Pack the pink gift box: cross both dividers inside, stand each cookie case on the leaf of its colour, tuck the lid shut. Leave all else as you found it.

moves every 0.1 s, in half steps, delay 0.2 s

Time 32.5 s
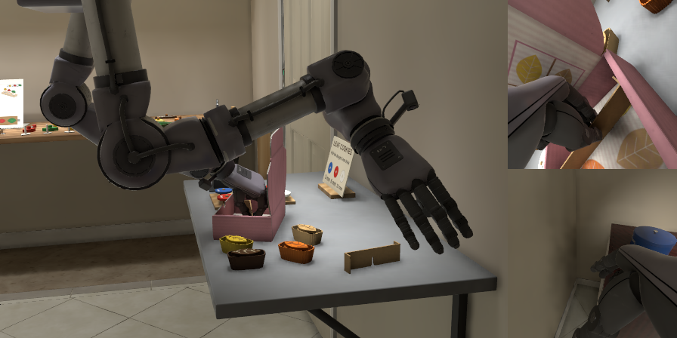C513 R563567449550586502506498400096t515488623i526605624m505606625r484606622l460602603e459539448 L495611606504593538400502504000t515459625i521445625m505446626r488458558l473461553e400534565

Lt500501500i500499500m500499500
hold
Li500499500m500499500
Lt500501500i500499500m500499500
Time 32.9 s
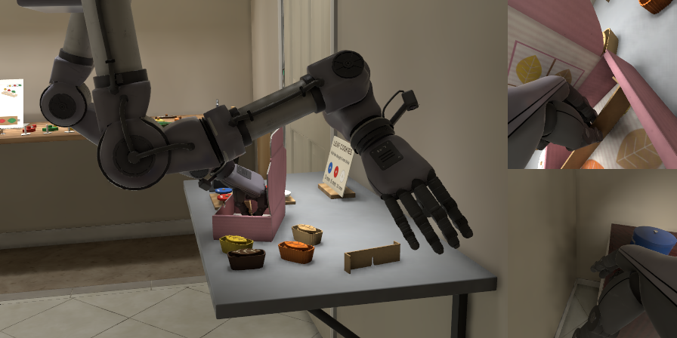C513 R563567449550586502506498400096t515488623i526605624m505606625r484606622l460602603e459539448 L495611606504593538400502504001t515460625i521443626m505445626r488458558l473461553e400533565

Lt500503500i500497500m500497500
Lt500507500i501495500m500495500r500501502l500501502
Lr500501505l500501504
Lt500504500i500498500r500501506l500501505
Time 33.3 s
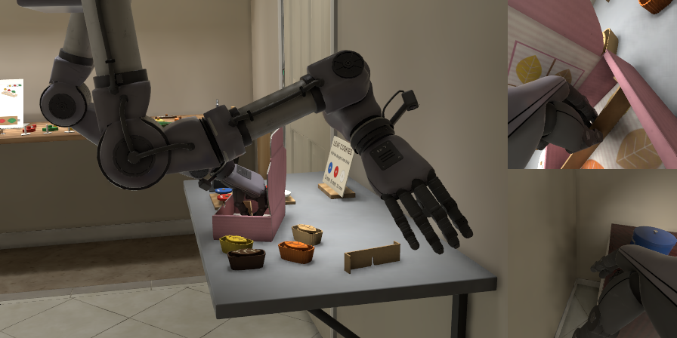C513 R563567449550586502506498400096t515488623i526605624m505606625r484606622l460602603e459539448 L495611606504593538400502504007t515463625i522441625m505442626r488458558l473461553e400533565

Li500501500r500501505l500501504
Li500501500r500501503l500500503
Lr500500502l500500502
L500490500
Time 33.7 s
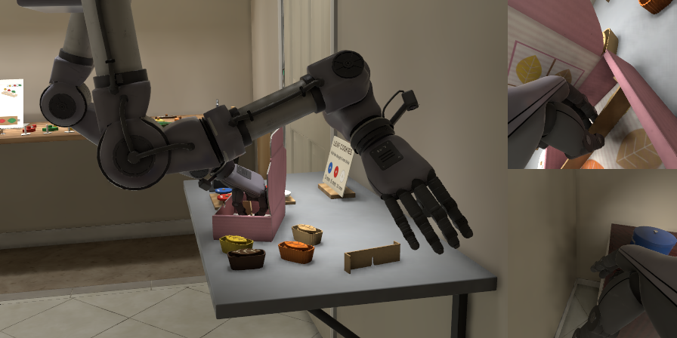C513 R563567449550586502506498400096t515488623i526605624m505606625r484606622l460602603e459539448 L495611606504593538400502504013t515467625i522439626m505439626r489460565l473462559e400533565

L500480500r500500501
L499470501
L499464501
L500454500
L501446501
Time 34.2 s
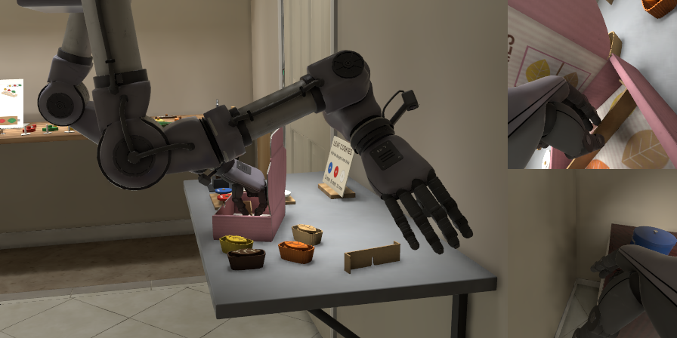C513 R563567449550586502506498400096t515488623i526605624m505606625r484606622l460602603e459539448 L495606606504593538400502504013t515467625i522439626m505439626r489460566l473462559e398532566

L501446501
L500456500
L500474500
L500492500
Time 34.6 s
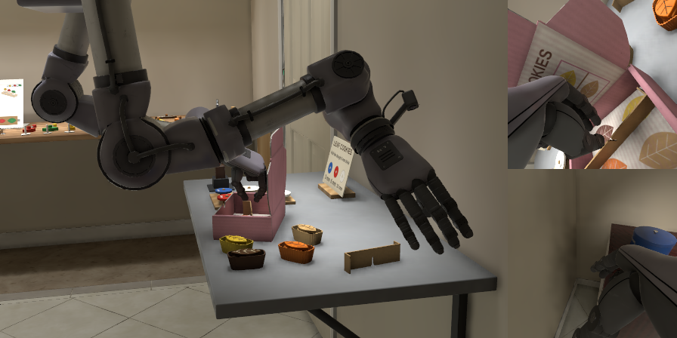C513 R563567450550586502506498400096t515488623i526605624m505606625r484606622l460602603e459539448 L495596606504593538400502504013t515467625i522439626m505439626r489460566l473462559e394531567

hold
hold
L499474499501500499500
L497442497504500496500
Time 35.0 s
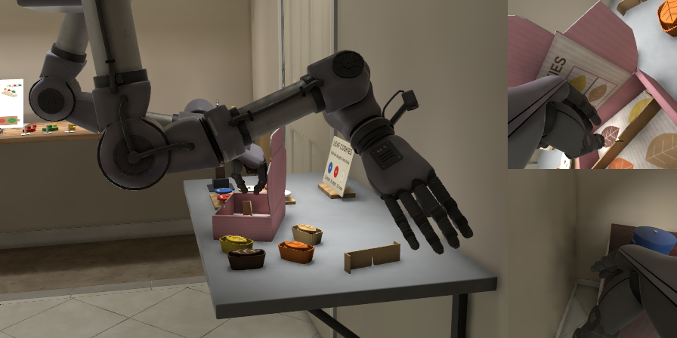C513 R563567449550586502506498400096t515488623i526605624m505606625r484606622l460602603e459539448 L495594606504593538400502504013t515467625i522439626m505439626r489460566l473462559e394531567

L497412494505502491500
L498396493505502491500
L504392493505502491500
L513396493504504490500
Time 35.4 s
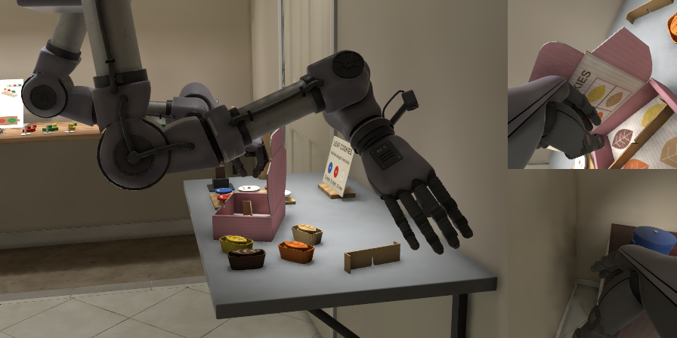C513 R563567449550586502506498400096t515488623i526605624m505606625r484606622l460602603e459539448 L494577605508591541400507505013t515467625i522439626m505439626r489460566l473462559e389528569

L518414493503504489500
L524428492501502490500
L532438492500504492500
L542444491498506493500
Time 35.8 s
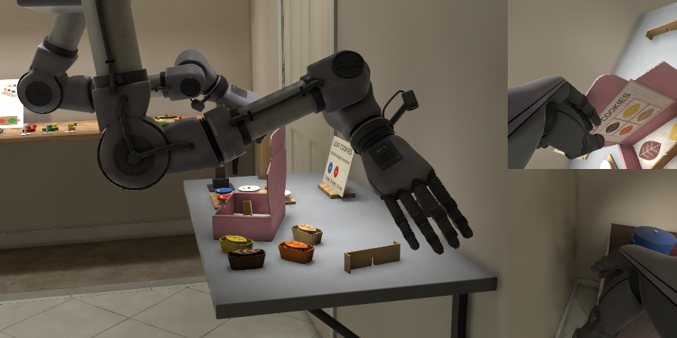C513 R563567450550586502506498400096t515488623i526605624m505606625r484606622l460602603e459539448 L498558604516589542401514508013t515467625i522439626m505439626r489460566l473462559e388527571

L554460490496508493500
L565478484494512494500
L573498484491516497500
L577516483490520502500
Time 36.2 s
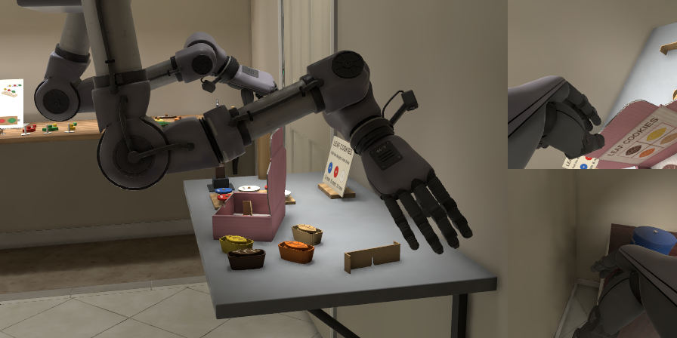C513 R563567449550586502506498400096t515488623i526605624m505606625r484606622l460602603e459539448 L509549601523589539403519513013t515467625i522439626m505439626r489460566l473462559e400533571

L579534484492524506500
L577548483492528509500
L582564481492534512500
L583576483493538516500
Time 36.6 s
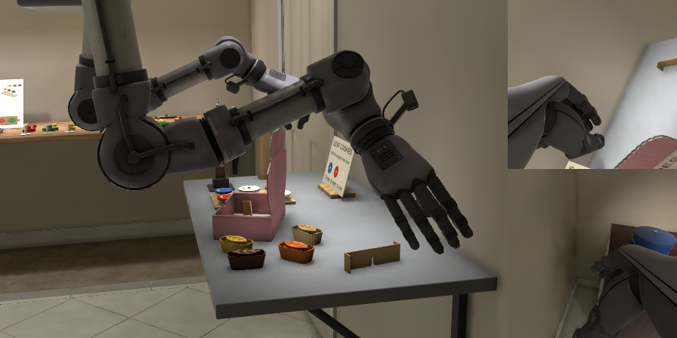C513 R563567449550586502506498400096t515488623i526605624m505606625r484606622l460602603e459539448 L525556597525592529406517528013t515467625i522439626m505439626r489460566l473462559e417537572

L580582483495542517500
L577588483495548517500
L568594487496552518500
L554594490498554517500
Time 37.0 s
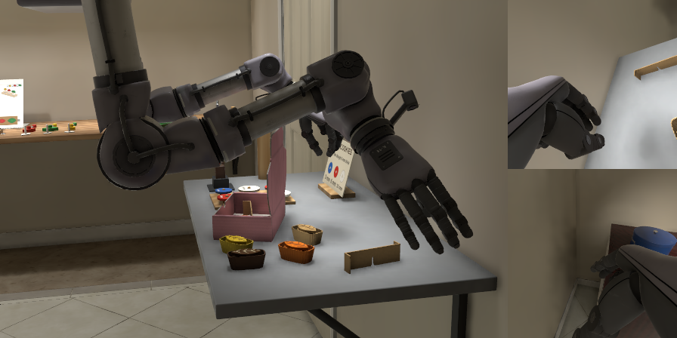C513 R563567449550586502506498400096t515488623i526605624m505606625r484606622l460602603e459539448 L543573593521596518417507556013t515467625i522439626m505439626r489460566l473462559e438538575

L532578492499544510500
L515558495499532504500
L501532499499518501500
L500512500
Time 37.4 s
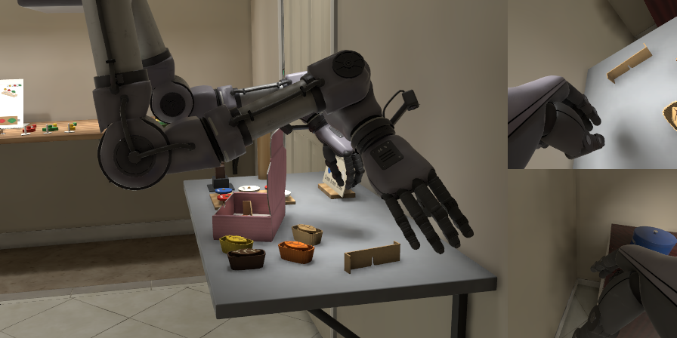C513 R563567449550586502506498400096t515488623i526605624m505606625r484606622l460602603e459539448 L550590591517598511438502579013t515467625i522439626m505439626r489460566l473462559e455534578

hold
hold
B499500499
B495496490
B487488473
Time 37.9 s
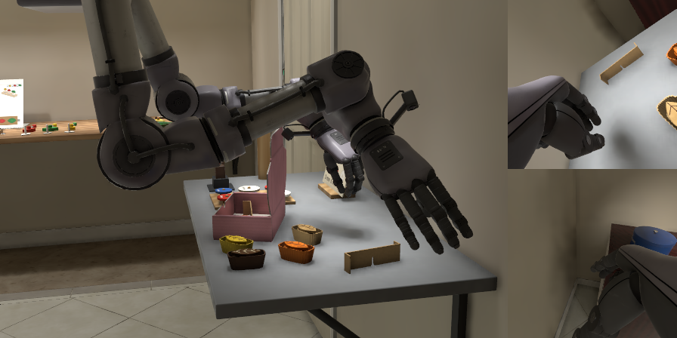C513 R563567449550586502506498400096t515488623i526605624m505606625r484606622l460602603e459539448 L550591591517598510441502581013t515467625i522439626m505439626r489460566l473462559e456534579

B478480455
B471474443
B469472437
L497502500 B471474441
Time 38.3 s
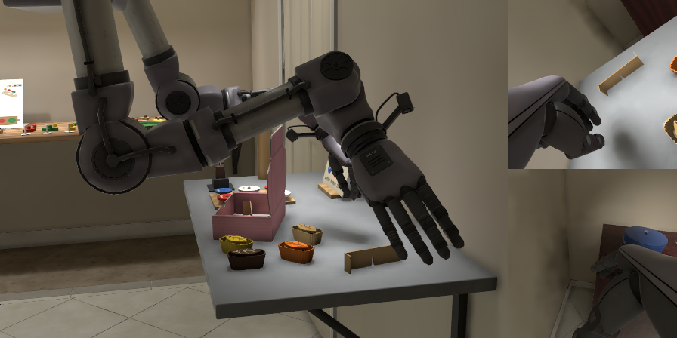C513 R553567431550586497497498400096t515488623i526605624m505606625r484606622l460602603e446539437 L553591573518598508449502586013t515467625i522439626m505439626r489460566l473462559e458534567

B476479451
B484487469
B493495487
hold
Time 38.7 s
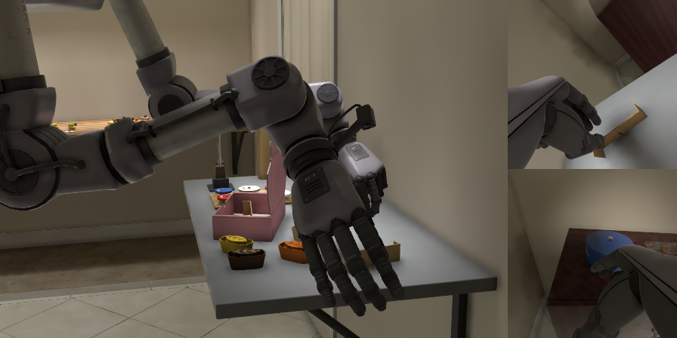C513 R530567401549586489482498402096t515488623i526605624m505606625r484606622l460602603e428539425 L552592541519598505463502593013t515467625i522439626m505439626r489460566l473462559e458534552

hold
hold
hold
hold
